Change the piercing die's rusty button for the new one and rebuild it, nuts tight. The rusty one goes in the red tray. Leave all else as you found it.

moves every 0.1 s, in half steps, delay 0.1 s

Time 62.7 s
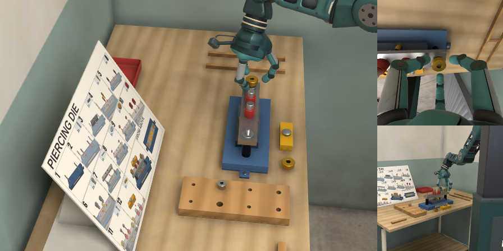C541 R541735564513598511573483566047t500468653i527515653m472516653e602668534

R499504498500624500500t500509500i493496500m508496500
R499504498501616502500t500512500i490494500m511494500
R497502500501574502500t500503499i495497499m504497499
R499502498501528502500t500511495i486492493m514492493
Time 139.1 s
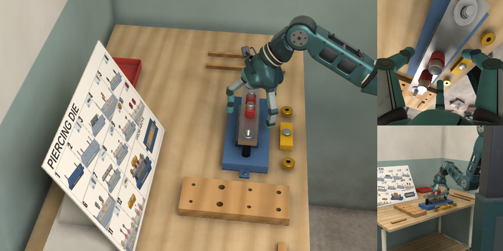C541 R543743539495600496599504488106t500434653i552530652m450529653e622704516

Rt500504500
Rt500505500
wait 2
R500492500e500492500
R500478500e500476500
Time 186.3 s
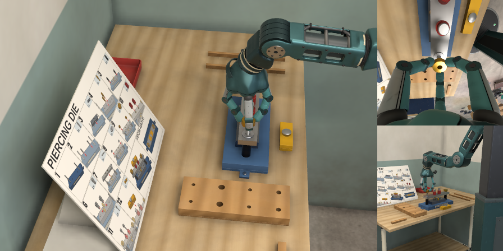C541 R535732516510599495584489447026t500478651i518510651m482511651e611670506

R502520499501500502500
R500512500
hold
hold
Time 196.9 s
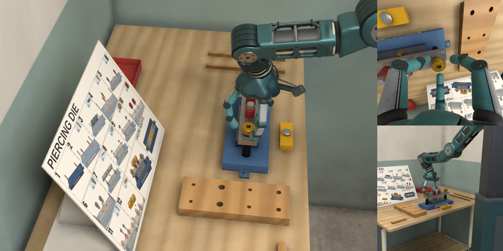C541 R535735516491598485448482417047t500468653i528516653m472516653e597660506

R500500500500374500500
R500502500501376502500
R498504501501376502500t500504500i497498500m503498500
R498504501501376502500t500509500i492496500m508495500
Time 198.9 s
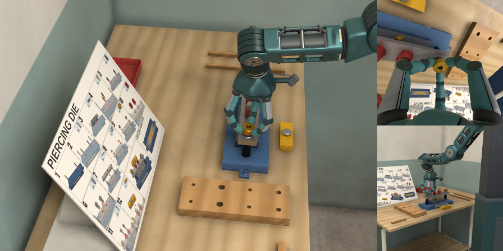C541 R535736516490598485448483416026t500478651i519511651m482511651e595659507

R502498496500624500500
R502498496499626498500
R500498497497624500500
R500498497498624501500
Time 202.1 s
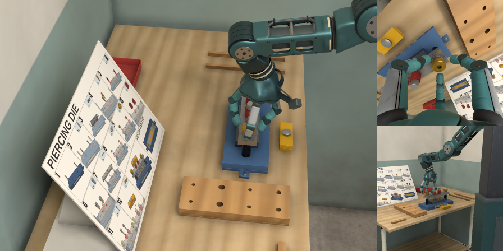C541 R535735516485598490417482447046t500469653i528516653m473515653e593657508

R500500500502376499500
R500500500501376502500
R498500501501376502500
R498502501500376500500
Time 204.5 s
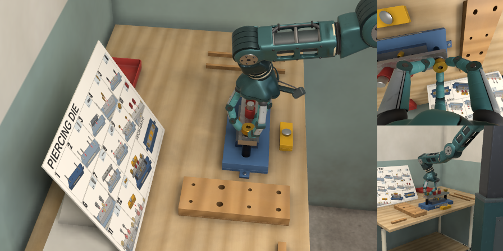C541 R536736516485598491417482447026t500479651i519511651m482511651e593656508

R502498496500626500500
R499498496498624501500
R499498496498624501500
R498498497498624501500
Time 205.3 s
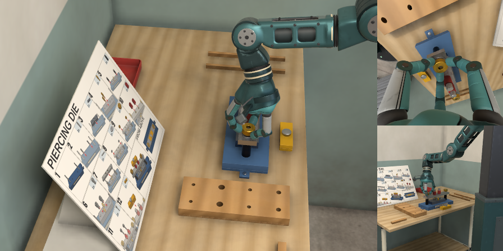C541 R536736516494598517466482592026t500479651i519511651m481511651e596659513

R497498500498624501500
R498498501500624500500
R498498501500626500500
R500500503501624502500t500506498i491495496m510494496
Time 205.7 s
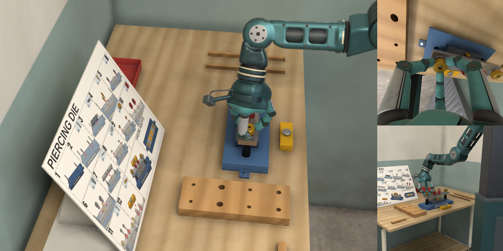C541 R535736516510598515551482584026t500479651i519511651m481511652e603664512

R500498503501624502500t500501500i499500500m500500501
Rt500499500i501500500m499500500
R503498498500478500500t500499499i501501499m499501499
R505498497500404500500t500498499i501501499m499501499
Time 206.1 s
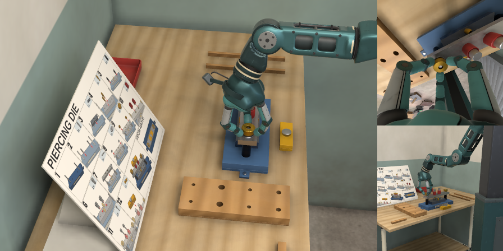C541 R535736516515598510582482554030t500477651i521512652m480512652e606667511

R504496495500376500500t500498500i502501500m498501500
R502498496500374500500t500493501i506503501m494504501
R502498496500374500500t500493501
R502500499499376498500t500495501m495503500
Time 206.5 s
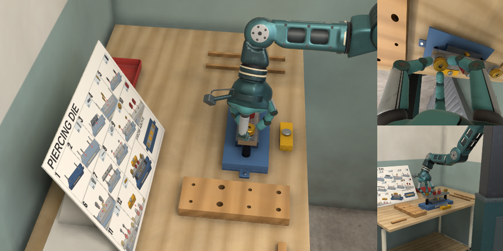C541 R536735516501598518510482598041t500471652i525515652m475514652e601663512

R503500500499376498500t500498501
R501498502499376498500
R501500502499374498500t500499500
R501498502500376500500
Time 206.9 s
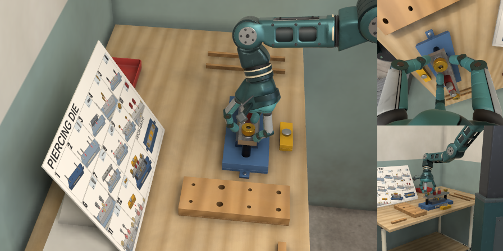C541 R536735516487598512430482569046t500469652i527515652m473516652e593657512

R501498502500376500500
R500500500502376499500
R500498500502376499500
R500500500502376499500
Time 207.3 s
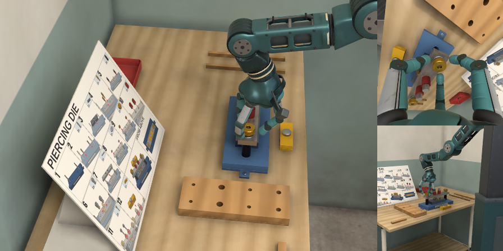C541 R535735516482598498402482489046t500468652i527515652m473516652e591655509

R498500501500376500500
R498500501500374500500
R500500500500376500500
R500500500501374502500
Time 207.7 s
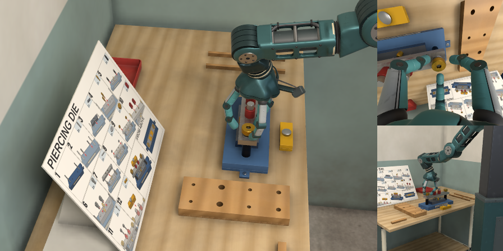C541 R535735516492598483457482412046t500468652i527515652m473516652e595659507

R498500501501374502500
R500502500503376500500
R498502501501376502500
R498504501500376500500t500505500i495497500m504498500
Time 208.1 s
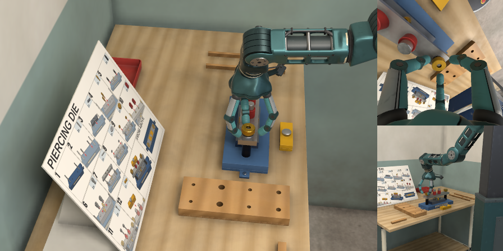C541 R535735516506598483533482407046t500468652i527515652m473516652e603665506

R498504501500376500500t500511500i491495500m509495500
R500504503501404502500t500511500i490494500m510494500
R500502503500450503500t500501500i498499500m502499500
Rt500504498i492496496m506496497
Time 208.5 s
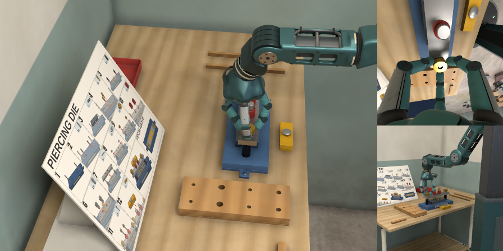C541 R535736516515598491583483447030t500477653i520512653m480512653e607667507

R502500499t500510494i485491491m513492492
Rt500510496i487492493m512493494
R500498500500528500500t500515493i481489489m517490490
R503498500500574500500t500518491i477487486m522487487
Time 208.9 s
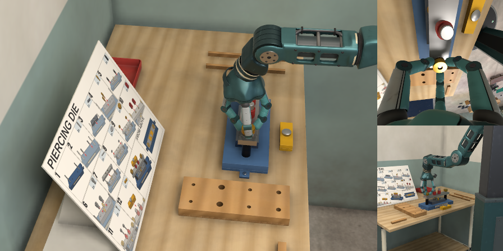C541 R535736516514598490580483442027t500478651i518510651m481511651e607667507

R503498500500610500500t500519491i476486485m523487486
R503498500500624500500t500521489i475485483m525486484
R503498500500626497500t500523488i472484480m528484481
R502498499500624497500t500526486i469482477m530482478
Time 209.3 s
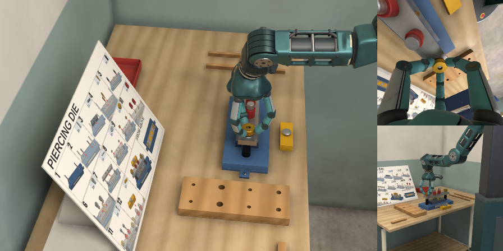C541 R536736516500598482500482402025t500478651i517510651m482511651e601664506

R503498498499624498500t500525486
R503498498500626500500
R503498498500626500500
R503498498499626498500
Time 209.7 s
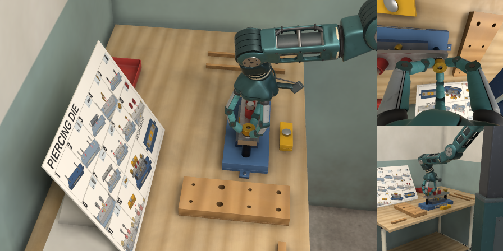C541 R536736516487598488431482430025t500479651i517510651m482511651e594658507

R500498497499624498500
R500498497499624498500
R500496497498624501500
R500496497498624501500
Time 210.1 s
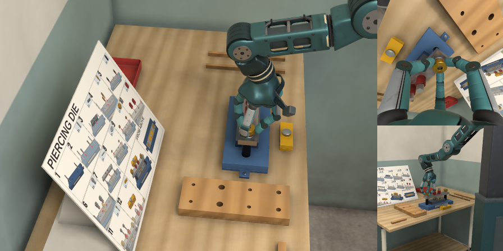C541 R535736516483598502402482510025t500479650i517510651m482511651e590654510

R500498497500624500500
R500498497500626500500
R499498498498626501500
R499498498498624501500
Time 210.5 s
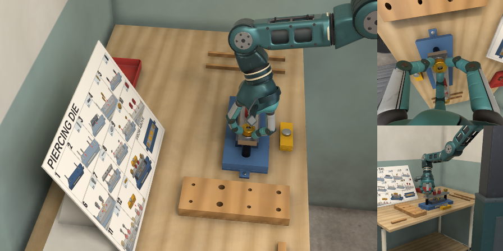C541 R535737516491598515447482583025t500479650i517510651m481511651e594657513

R500498500500624503500
R500498500501626502500
R500498500501626502500
R500498500501626502500
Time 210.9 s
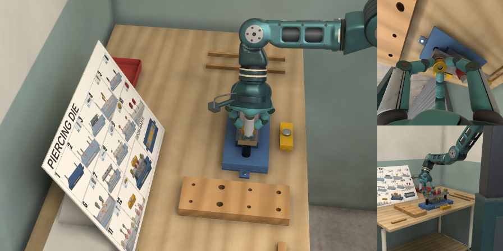C541 R535737516507598516531482593025t500479650i517510651m482511651e601663512

R500496500501624502500t500513495i483490491m517490491
R501496502501626502500t500501500i499500500m501500500
R502496499501572502500t500499500i501500500m499500500
R502496496501478502500t500499499m499501499
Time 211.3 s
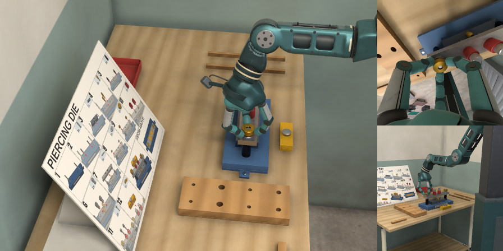C541 R535736516516598507587483546029t500478651i520512652m480511652e606667511

R505496497503404500500t500498499i500500499m499501499
R503496498501378502500t500498500i500500499m497501500
R500498497501374502500t500493501i505503499m494503501
R500502500500374500500t500493501i506503499m494503501
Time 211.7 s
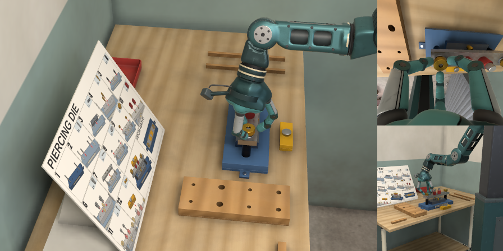C541 R536735515505598517532482593035t500474651i523513652m478513651e602664512

R501504502500374500500t500503502i501501501m503498502
R501502504500376500500t500509501i502501501m508495501
R501502502499430498500t500510501i502501501
R498500501499524498500t500506498i489494497m509495496
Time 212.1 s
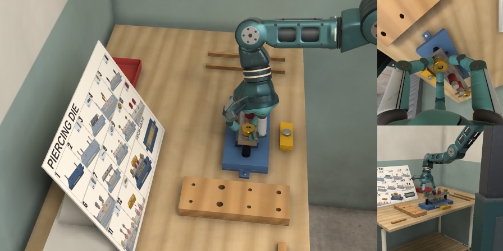C541 R536736516492598516458483589034t500478653i526515652m480511653e596659513

R496500501500596500500t500514492i476486489m520488487
R496500501500622500500t500520488i470483483m526485482
R496498501500626500500t500518490i477487487m523487485
R497498502501626502500t500518490i476486486m524486484
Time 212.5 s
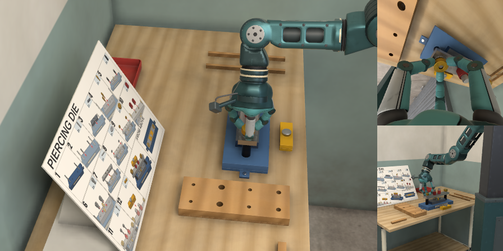C541 R536737516508598516540482590026t500480651i520512651m483510651e601663512

R498498504501626502500t500521489i473485484m527484481
R498496504501626502500t500523487i470483480m529483478
R496498505501600502500t500525486i468481478m530482477
R498498504502554503500m529483478
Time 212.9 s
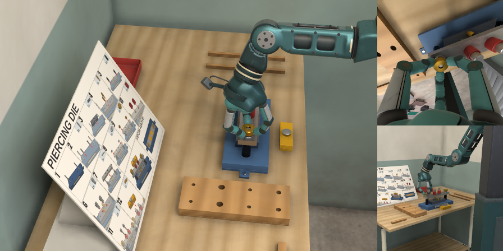C541 R535736515516598506589482542025t500480650i521512651m484509651e606667510

Rm529482478
hold
hold
Rt500512494i482489491m516490491
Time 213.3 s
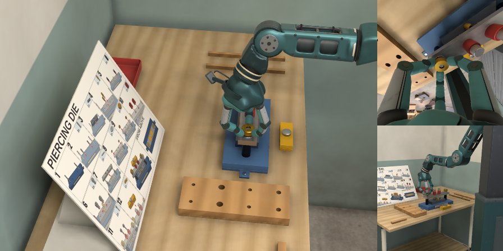C541 R535736515516599506592483535025t500481650i521512651m484509651e607668510

Rt500501500i499500500m501500500
Rt500499500i501500500m499500500
Rt500499500i501501500m499500500
Rt500499499m499500499
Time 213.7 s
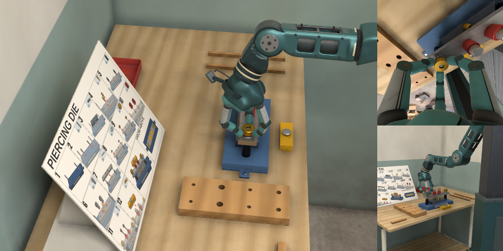C541 R535736516516599506592483534030t500478651i522513652m481511652e607668510

Rt500498499i502501500m499500499
Rt500493500i505503500m493504499
Rt500490501i504502500m492505500
Rt500493502m492504501
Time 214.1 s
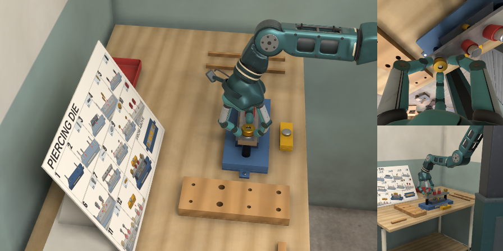C541 R535736516516599506592483534041t500471651i526515652m476514651e607668510

Rm497502501
R504482502500502500500t500494501i506503501m494503501
R509448506500504500500t500489501i511506501m490506501
R532434521499514506500t500490500
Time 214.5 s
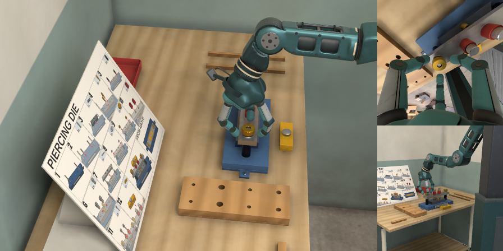C541 R536732517516599506593483533057t500463653i531518653m468518652e609668510

R567452546499530513500
R597488563499542516500m498501500
R606522569499546516500t500499500
R598556565498542514500
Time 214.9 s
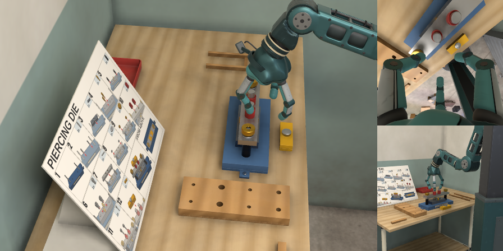C541 R552727527506600502599494508069t500457653i537521653m463522653e629677510

R581584555498534511500
R558600540497524507500
R533604523500514503500
R515578511501506502500
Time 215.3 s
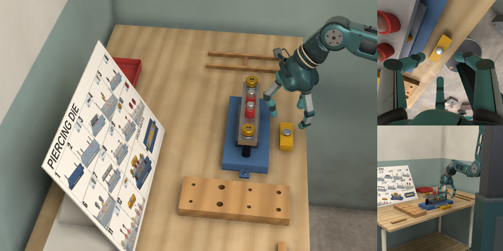C541 R565746536501600499599499489070t500457653i537521653m463522653e642679508

R505538504
hold
R500500500
hold
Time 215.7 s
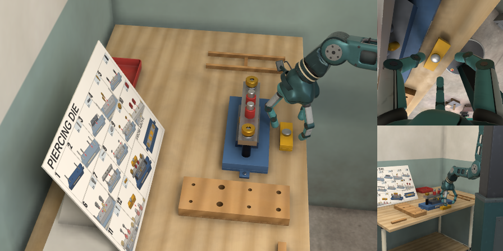C541 R566751537500600500599500489070t500457653i537521653m463522653e642679508

hold
hold
hold
R498500501
hold
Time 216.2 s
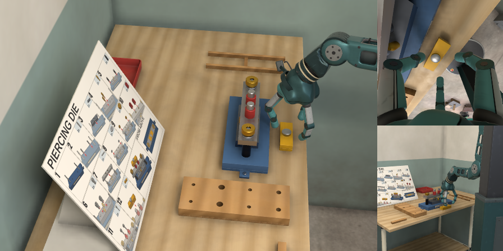C541 R566751537500600500599500489070t500457653i537521653m463522653e642679508

R500502500
hold
hold
R499516498
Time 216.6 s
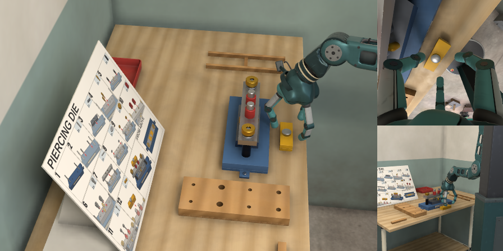C541 R566751537500600500599500489070t500457653i537521653m463522653e642679508

R500534497
R499544498
R500540500
R500524500
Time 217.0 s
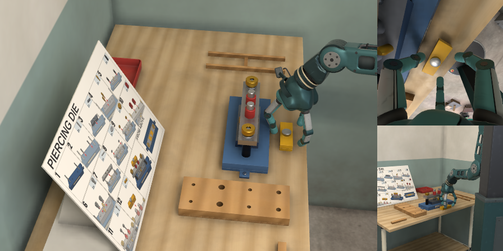C541 R565758536500600500599500489070t500457653i537521653m463522653e640679509

hold
hold
Rt500503500i497498500m503498500
Rt500509500i492496500m508496500
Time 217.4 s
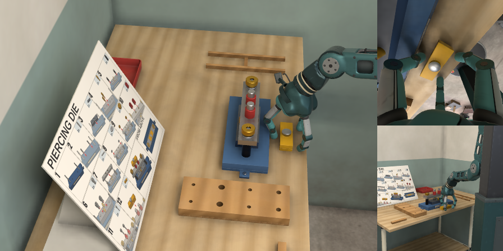C541 R566760536500600500599500489069t500457653i537521653m463522653e640679509

Rt500512500i489494500m511494500
Rt500512500i489494500m511494500
Rt500499500i489494500m511494500
Ri489494500m511494500
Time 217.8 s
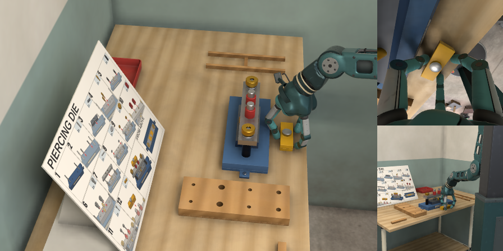C541 R565760536500600500599500489043t500468653i525514653m475514653e639679509

Ri488493499m500500499
R498500501t500504499i498499498m502499498
Rt500508498i496498497m505497497
Rt500511497i493496495m510494496
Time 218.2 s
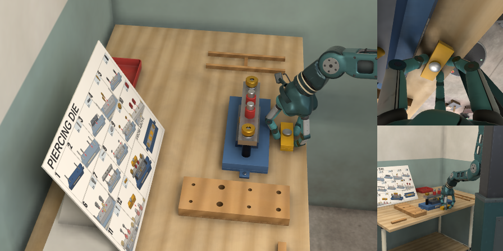C541 R566760536500600500599500489038t500465653i519511652m479512652e639679509

Rt500511497i490494495m511494496
Rm509495496
Ri492496496m508496497
hold
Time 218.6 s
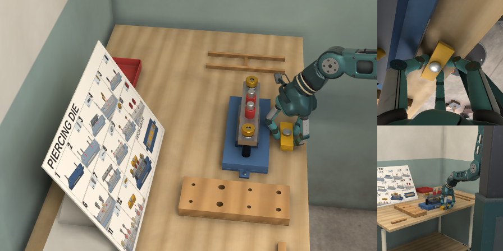C541 R566760536500600500599500489033t500466653i517510651m482510651e639679509

Ri494496497m507497497
hold
R500494500
R500488500
R500478500
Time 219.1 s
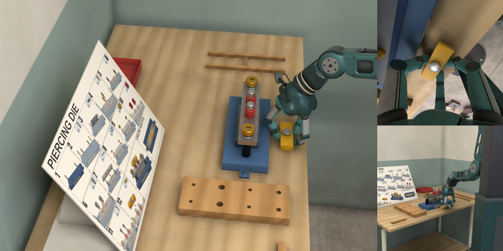C541 R566760536500600500599500489033t500466653i517510651m482510651e640679509

R500472500
R500476500i495496497m507497497
Ri495496497m507497497
Rt500512496i495496497m507497497
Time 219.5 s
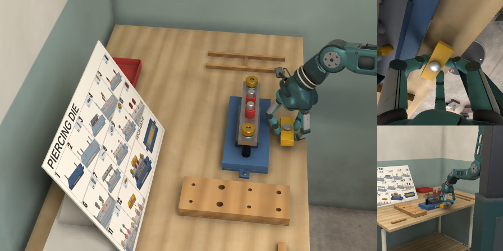C541 R566756536500600500599500489033t500466653i517510651m482510651e641679509

Ri496496498m507497497
R498490501i496496498m507497497
R496458501i496496498m507497497
R491420501i496495498m507497497
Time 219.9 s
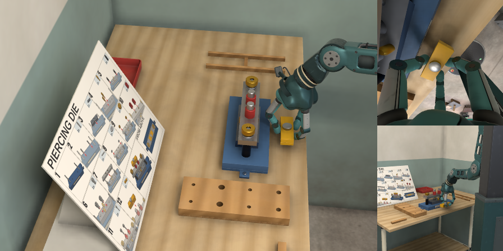C541 R565753536500600500599500489033t500466653i517510651m482510651e641679508

R477392502i496495498m507497497
R461386503501502502500i496495498m507497497
R436396507i496495497m507497497
R415416509500502503500i496495497m506497497
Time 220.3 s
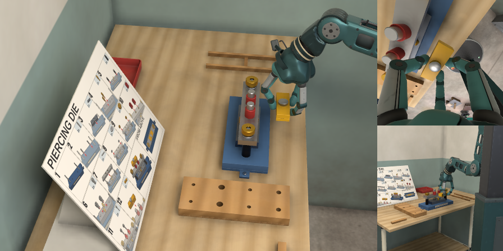C541 R558731537499600501599501488032t500466653i517510651m483510651e636679510

R407452507i496495497m506497497
R417486508498502501500i497495498m506497497
R452500505i497495498m506498497
R484498502i497495498m506498497
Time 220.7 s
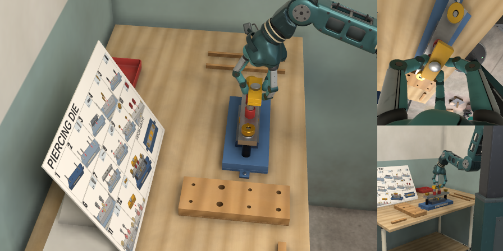C541 R541726539499600500599501487032t500466653i517510651m483510651e622674515

R502496499i496495498m506498498
Ri496495498m506498498
R502496499501500502500i496495498m506498498
Ri496495497m506498497
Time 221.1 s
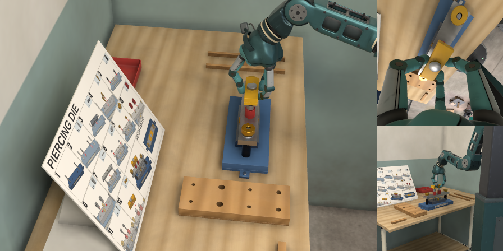C541 R541726539498600500599502487032t500466653i517510651m483510651e622674514

R498502501503500500500i496495497m506498497
R500508500504500502500i496495497m506498497
R502514499504500502500i497495498m506498498
R503520500503500500500i497495498m506498498
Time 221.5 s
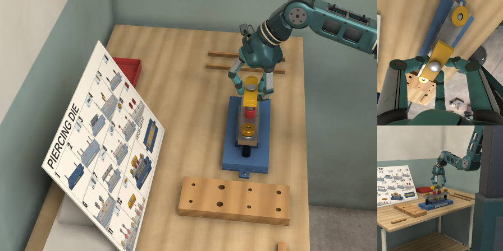C541 R541728539497600502599503487032t500466653i516510651m483510651e623674514

R501518502i497495498m506498498
Ri497495498m506498497
Ri496495498m506498497
Ri496495498m506498497
Ri496495498m506498498
R500502500t500506498i498497499m503499499
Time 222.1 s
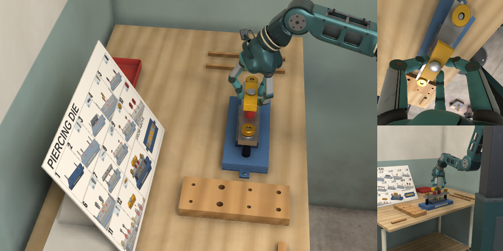C541 R541730539498600503599503487032t500466653i517510651m483510651e623674514

Rt500501500i500500499m500500501
Rt500499500i501501500m499500500
Rt500499500i502501500m498501500
Rt500498499i502501500
Rt500498500i503502500m497502500
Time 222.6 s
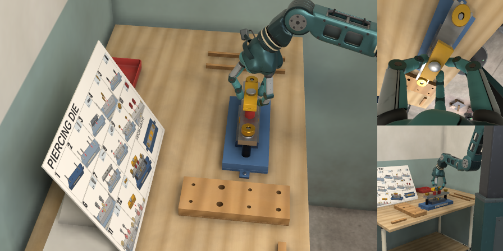C541 R541730539497600503599503487036t500464653i518510651m481511651e623674514

Rt500492500i514508501m486508501
Rt500489500i521512501m479512501
Rt500492500i516509501m484510501
Rt500498500m492504501
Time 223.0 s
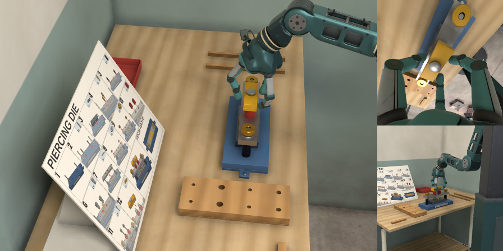C541 R541731539498600503599503487070t500453653i535520652m464521652e623674514

Rt500502500i502501500
Rt500503500
R500484500t500495500i507504500m494503500
R500458500t500489500i511507500m489506500
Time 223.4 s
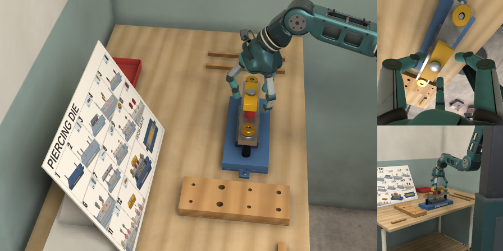C541 R541730539498600503599503487074t500454653i539522652m461522653e623674514

R515438497t500484500i515509500m485509500
R541434495t500483500i516509500m484509500
R563438492t500482500i516509500m484509500
R570440492t500482500i516509500m484509500
